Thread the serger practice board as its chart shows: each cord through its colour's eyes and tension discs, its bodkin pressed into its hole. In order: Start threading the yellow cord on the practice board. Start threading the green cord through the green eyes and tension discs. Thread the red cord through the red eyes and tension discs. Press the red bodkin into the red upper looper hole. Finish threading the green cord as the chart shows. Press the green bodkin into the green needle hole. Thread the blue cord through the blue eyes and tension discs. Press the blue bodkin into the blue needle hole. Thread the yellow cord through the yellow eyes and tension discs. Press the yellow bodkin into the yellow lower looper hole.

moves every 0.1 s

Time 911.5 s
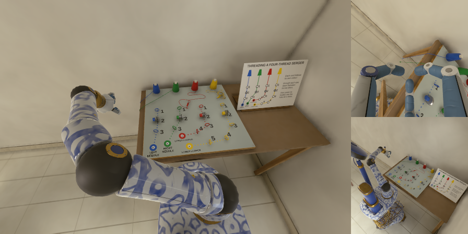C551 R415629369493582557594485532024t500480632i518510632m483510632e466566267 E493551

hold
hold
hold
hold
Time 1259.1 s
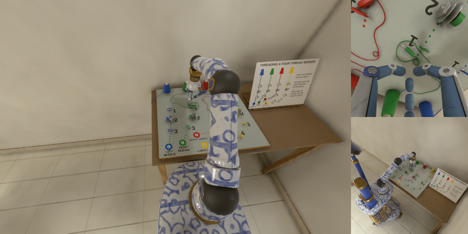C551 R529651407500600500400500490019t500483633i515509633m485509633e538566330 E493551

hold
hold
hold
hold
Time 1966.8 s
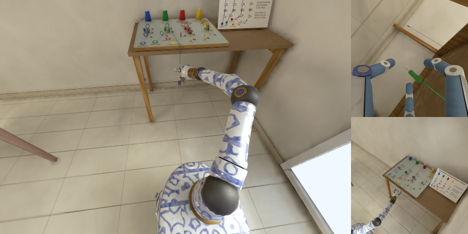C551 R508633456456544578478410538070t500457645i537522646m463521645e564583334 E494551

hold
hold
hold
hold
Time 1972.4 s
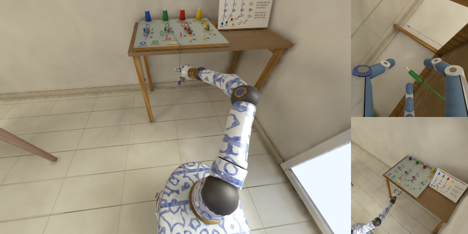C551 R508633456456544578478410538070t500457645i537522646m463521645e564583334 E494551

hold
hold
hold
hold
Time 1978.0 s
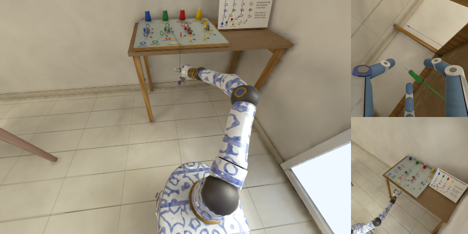C551 R508633456456544578478410538070t500457645i537522646m463521645e564583334 E494551

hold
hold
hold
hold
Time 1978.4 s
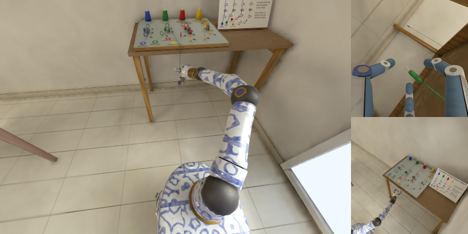C551 R508633456456544578478410538070t500457645i537522646m463521645e564583334 E494551

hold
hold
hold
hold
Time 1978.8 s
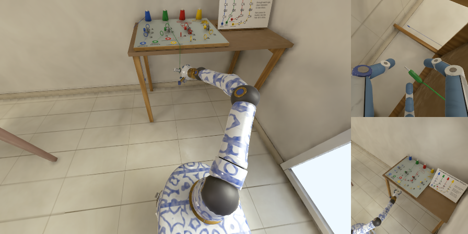C551 R508633456456544578478410538070t500457645i537522646m463521645e564583334 E494551

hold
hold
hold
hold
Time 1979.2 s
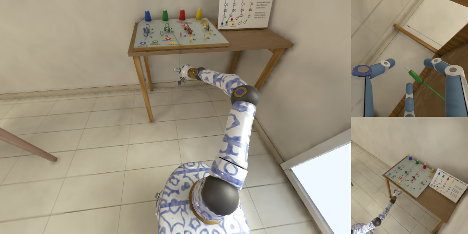C551 R508633456456544578478410538070t500457645i537522646m463521645e564583334 E494551

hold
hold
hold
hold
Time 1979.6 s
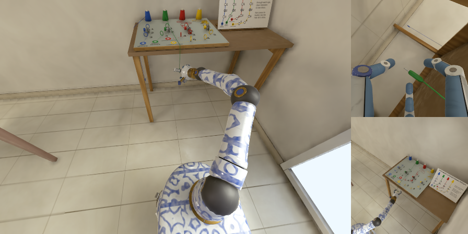C551 R508633456456544578478410538070t500457645i537522646m463521645e564583334 E494551

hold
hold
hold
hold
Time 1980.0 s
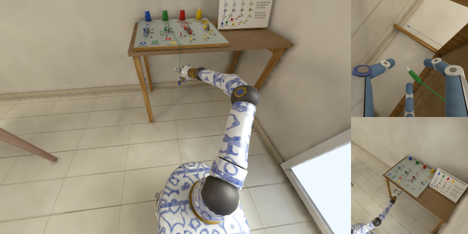C551 R508633456456544578478410538070t500457645i537522646m463521645e564583334 E494551

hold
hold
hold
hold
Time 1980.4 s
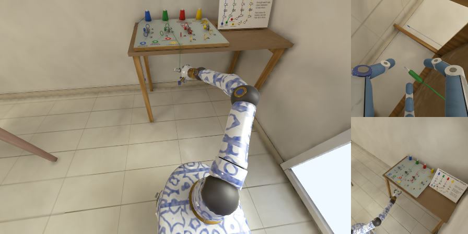C551 R508633456456544578478410538070t500457645i537522646m463521645e564583334 E494551

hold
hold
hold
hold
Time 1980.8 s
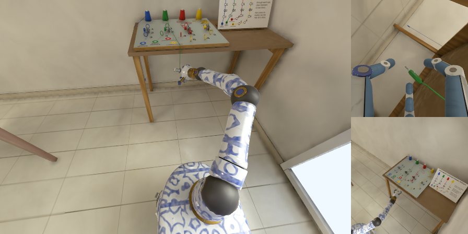C551 R508633456456544578478410538070t500457645i537522646m463521645e564583334 E494551

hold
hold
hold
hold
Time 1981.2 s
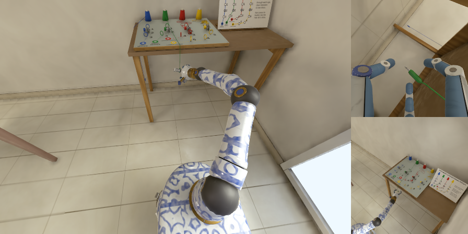C551 R508633456456544578478410538070t500457645i537522646m463521645e564583334 E494551

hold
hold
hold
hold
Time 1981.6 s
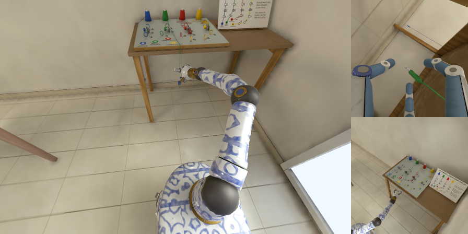C551 R508633456456544578478410538070t500457645i537522646m463521645e564583334 E494551

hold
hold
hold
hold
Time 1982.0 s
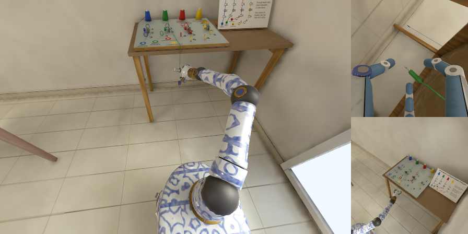C551 R508633456456544578478410538070t500457645i537522646m463521645e564583334 E494551

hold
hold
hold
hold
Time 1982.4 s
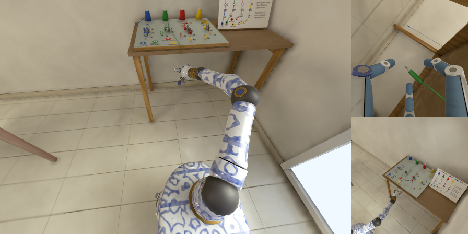C551 R508633456456544578478410538070t500457645i537522646m463521645e564583334 E494551

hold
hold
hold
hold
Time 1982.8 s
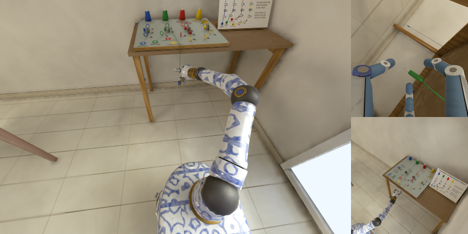C551 R508633456456544578478410538070t500457645i537522646m463521645e564583334 E494551

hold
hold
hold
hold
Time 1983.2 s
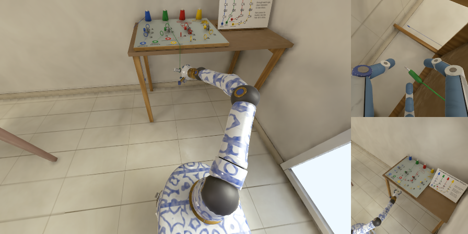C551 R508633456456544578478410538070t500457645i537522646m463521645e564583334 E494551

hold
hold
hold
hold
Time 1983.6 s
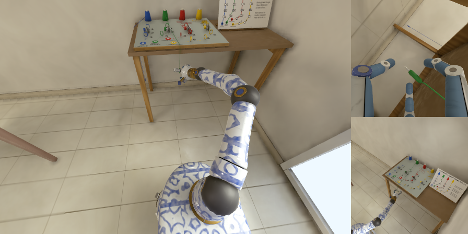C551 R508633456456544578478410538070t500457645i537522646m463521645e564583334 E494551

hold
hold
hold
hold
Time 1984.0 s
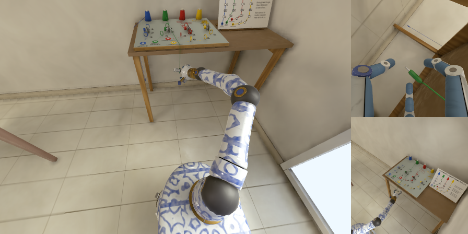C551 R508633456456544578478410538070t500457645i537522646m463521645e564583334 E494551

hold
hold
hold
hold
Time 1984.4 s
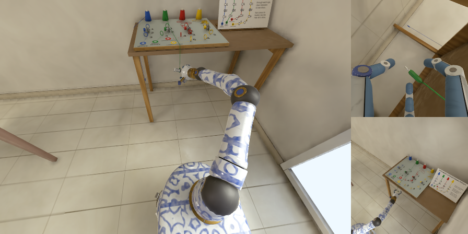C551 R508633456456544578478410538070t500457645i537522646m463521645e564583334 E494551

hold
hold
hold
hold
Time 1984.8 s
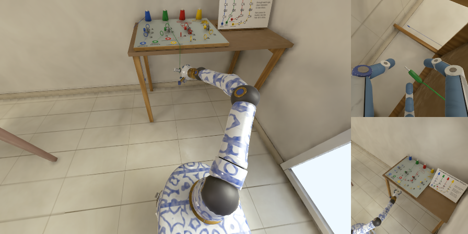C551 R508633456456544578478410538070t500457645i537522646m463521645e564583334 E494551

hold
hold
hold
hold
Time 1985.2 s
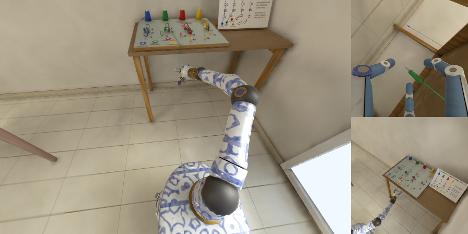C551 R508633456456544578478410538070t500457645i537522646m463521645e564583334 E494551

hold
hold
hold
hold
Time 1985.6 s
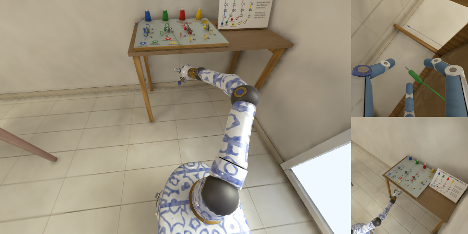C551 R508633456456544578478410538070t500457645i537522646m463521645e564583334 E494551

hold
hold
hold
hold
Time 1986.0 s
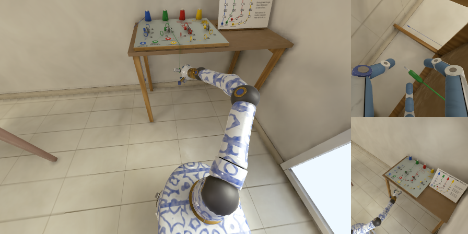C551 R508633456456544578478410538070t500457645i537522646m463521645e564583334 E494551

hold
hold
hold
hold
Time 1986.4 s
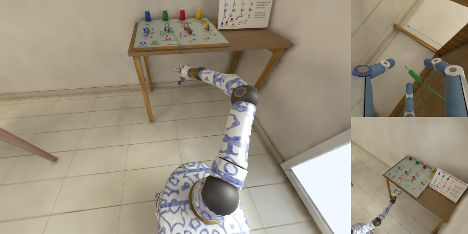C551 R508633456456544578478410538070t500457645i537522646m463521645e564583334 E494551

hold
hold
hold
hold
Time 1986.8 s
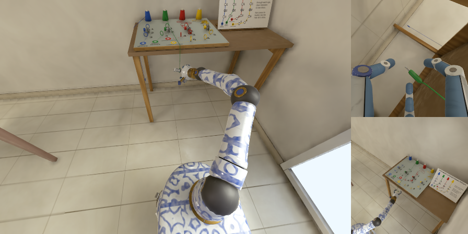C551 R508633456456544578478410538070t500457645i537522646m463521645e564583334 E494551

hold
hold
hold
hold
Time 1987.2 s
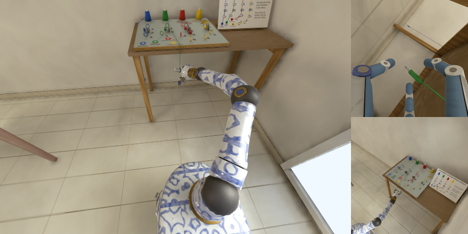C551 R508633456456544578478410538070t500457645i537522646m463521645e564583334 E494551

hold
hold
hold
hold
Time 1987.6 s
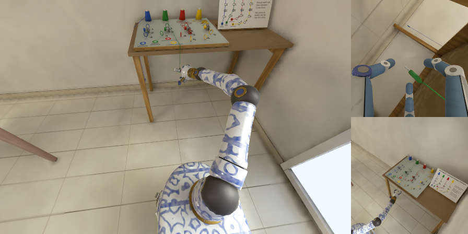C551 R508633456456544578478410538070t500457645i537522646m463521645e564583334 E494551

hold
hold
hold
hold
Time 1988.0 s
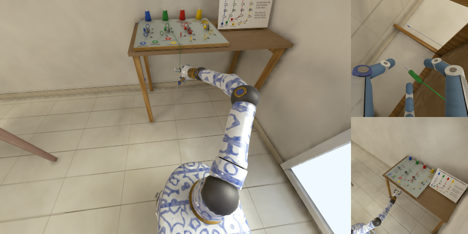C551 R508633456456544578478410538070t500457645i537522646m463521645e564583334 E494551

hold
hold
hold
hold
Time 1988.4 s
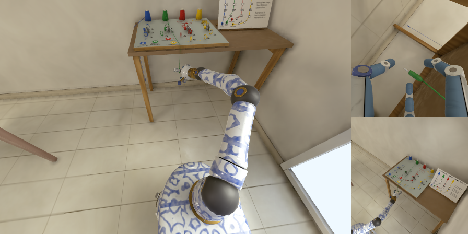C551 R508633456456544578478410538070t500457645i537522646m463521645e564583334 E494551

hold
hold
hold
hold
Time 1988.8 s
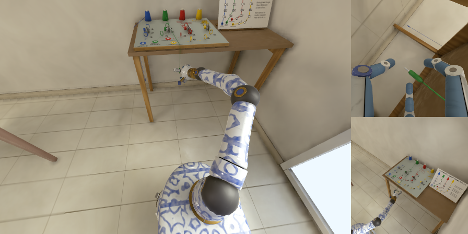C551 R508633456456544578478410538070t500457645i537522646m463521645e564583334 E494551

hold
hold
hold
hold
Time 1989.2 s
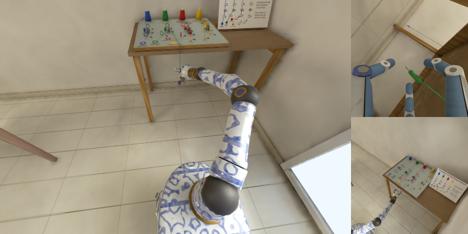C551 R508633456456544578478410538070t500457645i537522646m463521645e564583334 E494551

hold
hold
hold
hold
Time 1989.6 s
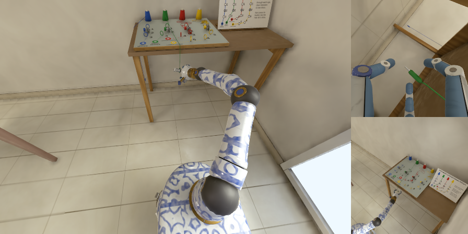C551 R508633456456544578478410538070t500457645i537522646m463521645e564583334 E494551

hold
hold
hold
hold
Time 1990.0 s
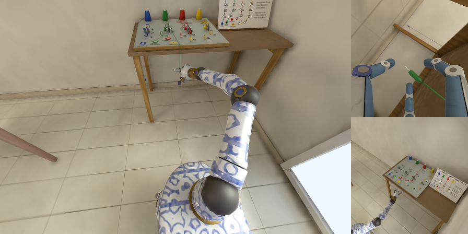C551 R508633456456544578478410538070t500457645i537522646m463521645e564583334 E494551

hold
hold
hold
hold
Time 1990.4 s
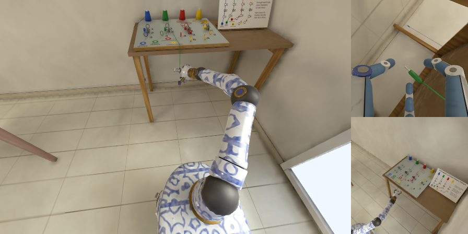C551 R508633456456544578478410538070t500457645i537522646m463521645e564583334 E494551

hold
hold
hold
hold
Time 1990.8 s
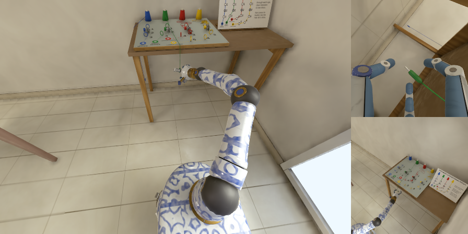C551 R508633456456544578478410538070t500457645i537522646m463521645e564583334 E494551

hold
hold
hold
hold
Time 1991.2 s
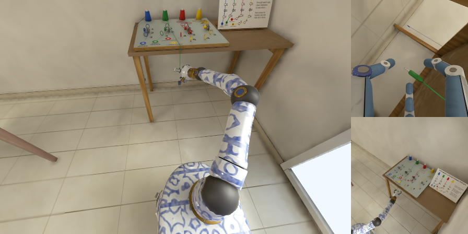C551 R508633456456544578478410538070t500457645i537522646m463521645e564583334 E494551

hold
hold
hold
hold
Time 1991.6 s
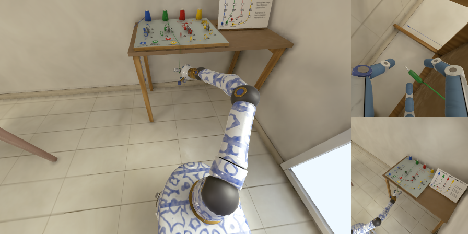C551 R508633456456544578478410538070t500457645i537522646m463521645e564583334 E494551

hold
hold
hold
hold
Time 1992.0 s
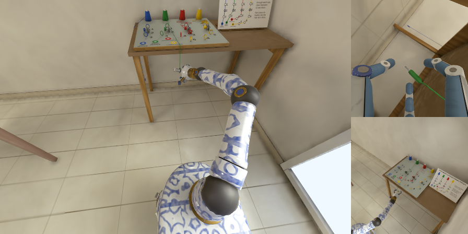C551 R508633456456544578478410538070t500457645i537522646m463521645e564583334 E494551

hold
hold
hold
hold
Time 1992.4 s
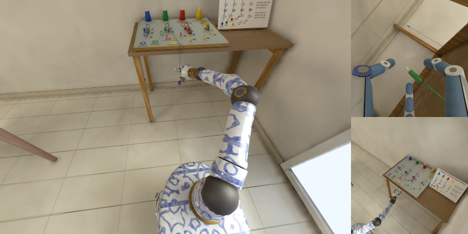C551 R508633456456544578478410538070t500457645i537522646m463521645e564583334 E494551

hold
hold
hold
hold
